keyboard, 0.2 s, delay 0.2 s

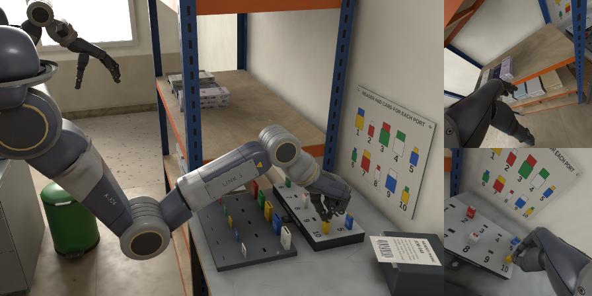R 226 518 701, 7 100 3, 97 -8 21, 0, tips 15 42 124, 16 53 125, 7 45 62, -10 42 56, -22 42 51. L -376 324 1111, 0 100 0, -85 0 -52, 96, tips 15 12 123, 21 -106 124, 4 -106 125, -13 -107 122, -28 -104 102. Base. Camera 583, -1 44 90, 100 2 0

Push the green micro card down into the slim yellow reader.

R> thumb -1 -3 0 index 0 5 0
